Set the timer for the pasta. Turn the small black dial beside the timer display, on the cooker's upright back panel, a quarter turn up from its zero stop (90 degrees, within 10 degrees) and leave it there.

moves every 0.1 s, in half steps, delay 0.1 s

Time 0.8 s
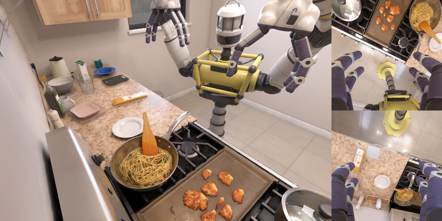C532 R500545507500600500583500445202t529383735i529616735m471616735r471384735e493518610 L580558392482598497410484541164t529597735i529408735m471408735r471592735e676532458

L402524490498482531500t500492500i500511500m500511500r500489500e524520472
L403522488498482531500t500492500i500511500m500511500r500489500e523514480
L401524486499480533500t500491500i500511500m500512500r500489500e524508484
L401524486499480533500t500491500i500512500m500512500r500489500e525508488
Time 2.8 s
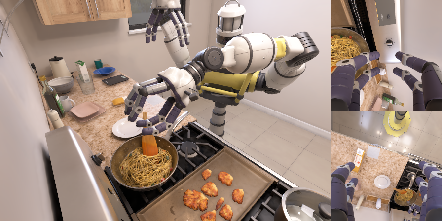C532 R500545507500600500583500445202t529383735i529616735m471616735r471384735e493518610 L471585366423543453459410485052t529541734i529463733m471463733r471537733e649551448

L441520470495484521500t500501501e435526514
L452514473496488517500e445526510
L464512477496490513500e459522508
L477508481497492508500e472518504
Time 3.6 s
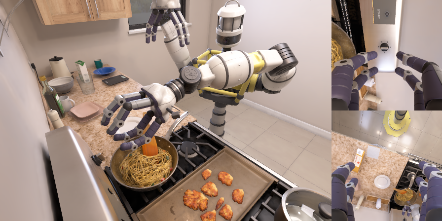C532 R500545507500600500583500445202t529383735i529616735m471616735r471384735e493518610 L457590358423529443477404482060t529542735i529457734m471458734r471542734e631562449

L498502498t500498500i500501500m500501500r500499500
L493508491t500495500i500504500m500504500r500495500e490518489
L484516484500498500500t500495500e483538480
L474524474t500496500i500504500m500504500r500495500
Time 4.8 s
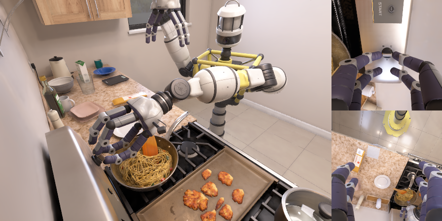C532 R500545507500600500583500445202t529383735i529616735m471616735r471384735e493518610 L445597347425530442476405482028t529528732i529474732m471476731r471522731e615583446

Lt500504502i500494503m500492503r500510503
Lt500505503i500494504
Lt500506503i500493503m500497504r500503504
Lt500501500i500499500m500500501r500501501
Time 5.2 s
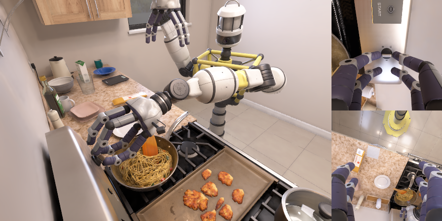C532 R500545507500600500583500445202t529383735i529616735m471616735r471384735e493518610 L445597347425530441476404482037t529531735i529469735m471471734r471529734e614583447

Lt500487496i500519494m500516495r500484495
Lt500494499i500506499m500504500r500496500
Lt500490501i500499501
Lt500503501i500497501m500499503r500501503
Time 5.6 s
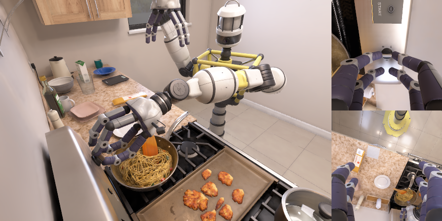C532 R500545507500600500583500445202t529383735i529616735m471616735r471384735e493518610 L445597347425530441477404482029t529527734i529473734m471479733r471520733e614584447

Lm500502501r500498501
Lt500491497i500512497m500509497r500491497
Lt500476492i500529489m500524489r500475488
Lt500467486i500541481m500537480r500463480
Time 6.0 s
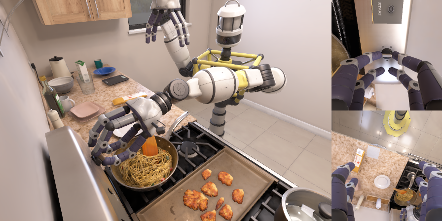C532 R500545507500600500583500445202t529383735i529616735m471616735r471384735e493518610 L444597347425529441477404482027t529526735i529473734m471484733r471516733e614584447

Lt500467485i500544478m500531482r500469482
Lm500530484r500470484
Li500544479
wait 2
L500504502491504491500
L502508502479508483500
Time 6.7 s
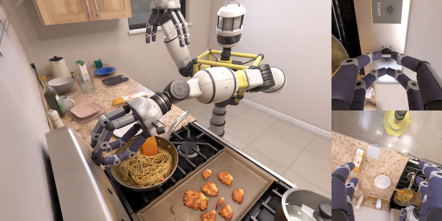C532 R500545507500600500583500445202t529383735i529616735m471616735r471384735e493518610 L444597347425529441477404482025t529524734i529473734m471490729r471509729e614584447

L505512503468512476500
L504514501461514469500
L506516501456516464500
L508516499454518460500
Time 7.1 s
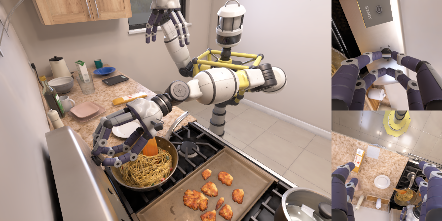C532 R500545507500600500583500445202t529383735i529616735m471616735r471384735e492518610 L445599347425529441460409506025t530523734i529473734m471490729r471509729e615583446

L510514499454520460500
L510514497454518462500
L509514495454518462500
L509512495454518462500
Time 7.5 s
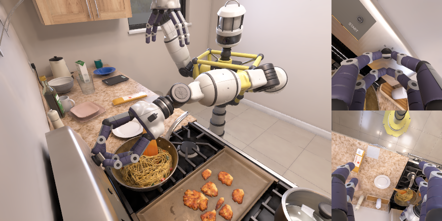C532 R500545507500600500583500445202t529383735i529616735m471616735r471384735e492518610 L447602346425529441440433543025t530523734i529473734m471490729r471509729e617582445

L511512492454518462500
L511510492454518462500
L511508492456518464500
L509506493461516469500e510504488
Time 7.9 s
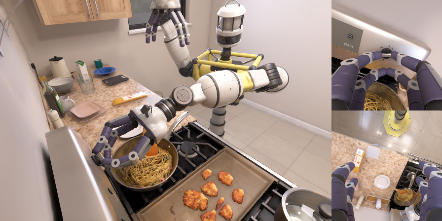C532 R500545507500600500583500445202t529383735i529616735m471616735r471384735e493518610 L449604345425529441434471570025t530523734i529473734m471490729r471509729e619582444

L507504493470512476500e509506491
L505504495479508483500e505502495
L502504500489504492500
hold
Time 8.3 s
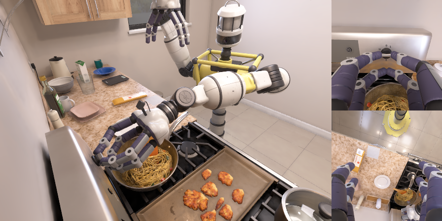C532 R500545507500600500583500445202t529383735i529616735m471616735r471384735e492518610 L450604343425529441439501579025t530523734i529473734m471490729r471509729e621583442

hold
hold
L500500500500500500500
hold
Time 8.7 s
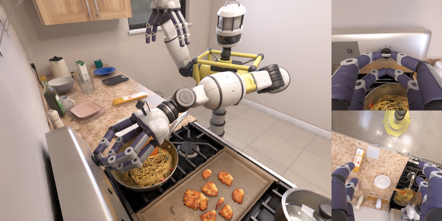C532 R500545507500600500583500445202t529383735i529616735m471616735r471384735e492518610 L450604343425529441439503579025t530523734i529473734m471490729r471509729e621583442

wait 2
L500500500
hold
Lm500529484r500471484
Lr500472484
Lt499477491i500533487m500519490r500481490
Lt500493497i500510497m500504497r500496497
Lt500501500i500499500m500495500r500504500
Lt500503500i500497500m500493500r500507500
Lt500505500i500495500m500490501r500510501
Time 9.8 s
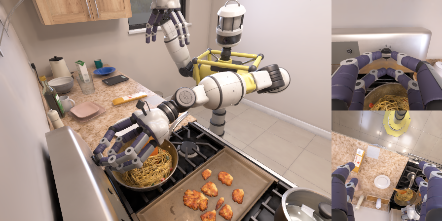C532 R500545507500600500583500445202t529383735i529616735m471616735r471384735e492518610 L450604343424529441439503579028t530525735i529472735m471488729r471511729e621583442

Lt500510500i500490500m500483504r500519504
Lt500508500i500492500m500484504r500518504
Lt500504500i500499500m500488504r500513504
L502500502t499506500i500497500m500488502r500512502
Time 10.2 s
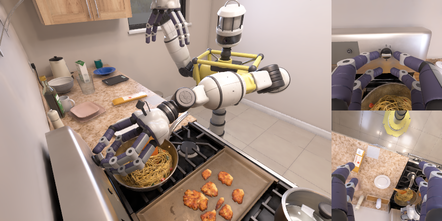C532 R500545507500600500583500445202t529383735i529616735m471616735r471384735e492518610 L450604343425529441439503579046t530534735i529463735m471472732r471528732e621583442

L509498509t499517500i500486500m500479501r500520501
L519496517t500527500i500474500m500471500r500529500
L536488527r500523500e550464483
L550482537e570454480
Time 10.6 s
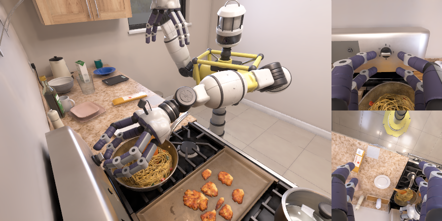C532 R500545507500600500583500445202t529383735i529616735m471616735r471384735e492518610 L452604345424529441439503579076t529552735i529450735m471449735r471550735e624579442

L564478547502500498500m500496500e583444484
L569478557r500501500
L571480558
L566482553
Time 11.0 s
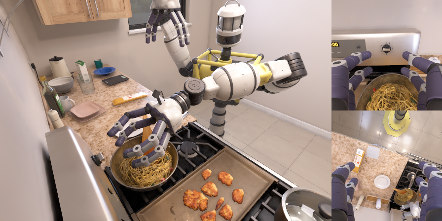C532 R500545507500600500583500445202t529383735i529616735m471616735r471384735e492518610 L465599354425528440438504579099t530563735i529438735m471437734r471563734e641568438

L553488541e561464499
L534492527e539474504
L516498514e519486503
hold
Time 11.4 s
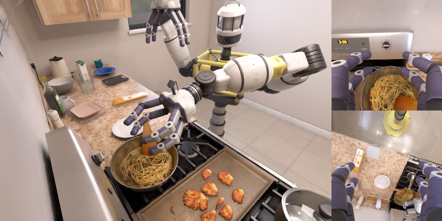C532 R500545507500600500583500445202t529383735i529616735m471616735r471384735e492518610 L476596364425528440439504579100t530563735i529438735m471437734r471563734e655560437

hold
hold
L500500500
hold
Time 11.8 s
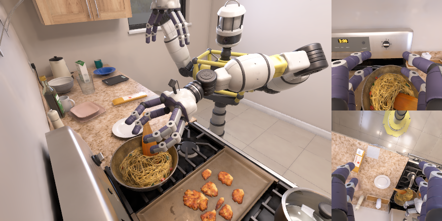C532 R500545507500600500583500445202t529383735i529616735m471616735r471384735e492518610 L477596364425529441439503579100t530563735i529438735m471437734r471563734e655560437

hold
hold
hold
hold
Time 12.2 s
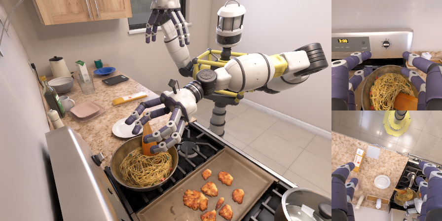C532 R500545507500600500583500445202t529383735i529616735m471616735r471384735e492518610 L477596364425529441439503579100t530563735i529438735m471437734r471563734e655560437

hold
hold
hold
hold
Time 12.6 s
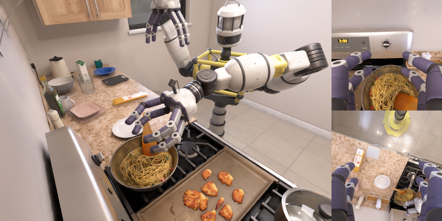C532 R500545507500600500583500445202t529383735i529616735m471616735r471384735e492518610 L477596364425529441439503579100t530563735i529438735m471437734r471563734e655560437

done
